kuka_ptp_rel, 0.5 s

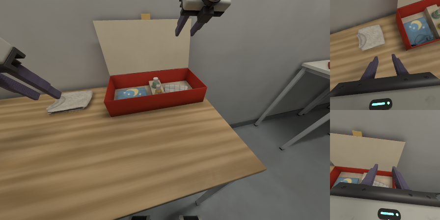R joints 131 23 -111 76 -88 54 46, 687 -81 1098, 78 20 -59, 22 -97 -3, 53. L joints 101 75 -62 118 92 -106 47, 427 361 977, 43 4 -90, 9 -100 0, 51. Torso joints 194. Base. Head 0 43. Camera 153 0 1168, 73 0 -68, 0 -100 0

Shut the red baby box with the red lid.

R: PTP_REL {A1 -0.23, A2 -7.36, A3 -1.67, A4 -1.44, A5 -14.59, A6 -7.18, A7 14.83}
R: GRIP(59.4)
L: PTP_REL {A1 -0.88, A2 9.81, A3 1.86, A4 3.05, A5 2.57, A6 0.95, A7 -4.96}
L: GRIP(54.4)
